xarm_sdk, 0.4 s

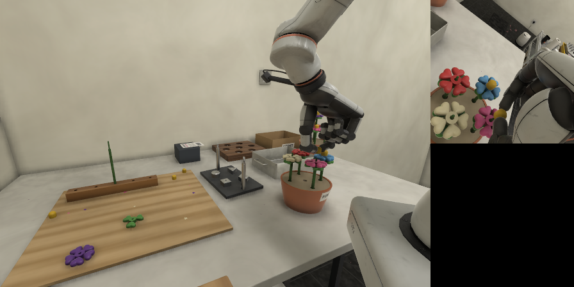R 228 -284 188, 0 0 -100, -73 -68 0, 4, tips 24 48 154, 26 82 157, 9 63 92, -15 60 82, -31 59 74. Base. Camera 290 298 365, 37 -89 -27, -92 -38 -1
arm.set_servo_cartesian([227.8, -283.8, 188.0, 179.9, 0.2, -46.8])
arm.set_gripper_position(22)
arm.move_thumb(24.4, 47.8, 154.5)
arm.move_index(25.9, 82.4, 156.8)
arm.move_middle(9.2, 62.8, 91.7)
arm.move_ring(-14.5, 59.9, 81.9)
arm.move_little(-30.9, 58.6, 74.2)
base.move(0.0, 0.0, 0.0)

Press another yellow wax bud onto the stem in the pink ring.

arm.set_servo_cartesian([228.5, -284.8, 169.7, 179.8, 0.0, -46.8])
arm.set_gripper_position(0)
arm.move_thumb(25.0, 51.5, 153.1)
arm.move_index(26.5, 78.7, 155.3)
arm.move_middle(9.2, 62.6, 92.0)
arm.move_ring(-14.7, 59.6, 81.6)
arm.move_little(-30.1, 58.1, 74.5)
base.move(-0.1, 0.1, 0.0)
